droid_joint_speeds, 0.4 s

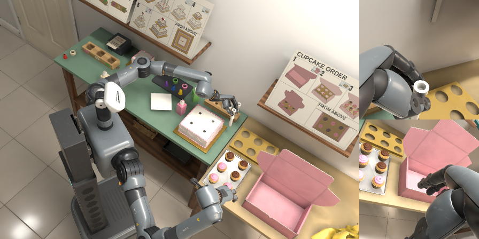R joints -20 68 71 104 -95 106 170, 330 -510 318, 0 0 -100, 100 0 0, 96, tips 17 -13 122, 29 106 123, 6 107 125, -18 107 121. L joints 87 36 -73 65 -108 35 -95, 726 -111 218, 16 -73 -67, -98 -21 -1, 11, tips 17 -33 123, 25 -59 124, 6 -61 125, -14 -42 57. Torso joints 574. Base. Camera -192 -824 1632, 36 46 -81, 86 -50 10

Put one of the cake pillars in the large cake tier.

[0.00, 0.00, -0.01, -0.01, 0.00, 0.00, 0.00, 0.00, 0.000, 0.000, 0.000, 0.000, 0.000, 0.000, 0.000, 0.000, 0.000, 0.000, 0.000, 0.000, -0.03, 0.68, -0.03, 0.99, -0.43, 0.23, 0.77, 1.00, 0.002, -0.005, -0.002, 0.000, 0.000, 0.000, 0.000, 0.000, 0.000, 0.000, 0.000, 0.000, 0.000, 0.000, 0.000, 0.000]
